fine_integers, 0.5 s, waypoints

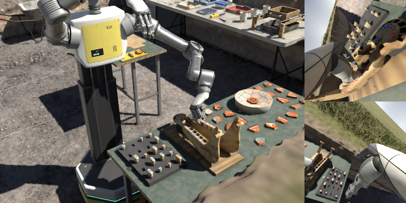R 529 56 604, 0 0 -100, 100 0 0, 104, tips 9 -10 133, 25 112 135, 7 113 135, -11 113 131. L 635 303 99, 42 6 -91, -20 98 -3, 5, tips 16 -35 134, 17 -64 136, 7 -49 67, -11 -47 60. Base. Camera 1727 -537 1055, -76 39 -52, 48 88 -5
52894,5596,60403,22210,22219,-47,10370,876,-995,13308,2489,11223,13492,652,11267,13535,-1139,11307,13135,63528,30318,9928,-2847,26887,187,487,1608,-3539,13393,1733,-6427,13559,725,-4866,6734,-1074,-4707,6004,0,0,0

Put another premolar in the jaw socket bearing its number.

52916,5582,60395,22211,22219,-47,10370,876,-993,13308,2491,11221,13493,654,11266,13535,-1140,11305,13136,63512,30417,9895,-2846,26893,192,1087,1581,-3082,13399,1731,-6919,13588,720,-4872,6732,-1073,-4712,6001,-10,14,5
